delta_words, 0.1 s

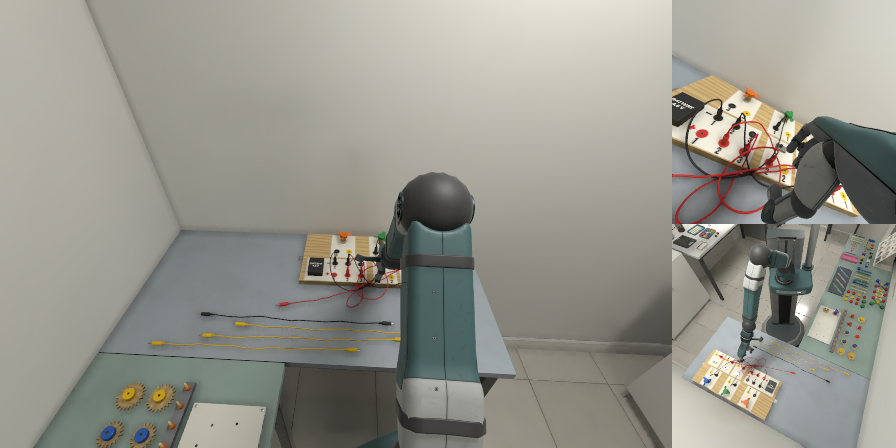R 135 746 676, -15 99 7, 28 -3 96, 33, tips 15 14 109, 16 80 110, 6 44 74. Base. Camera 873, 0 63 77, 100 0 0

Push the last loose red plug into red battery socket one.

R left 73 down 3 near 11 ccw 5 tipleft 2 open 1t500500500i500501500m500500499 B500500500
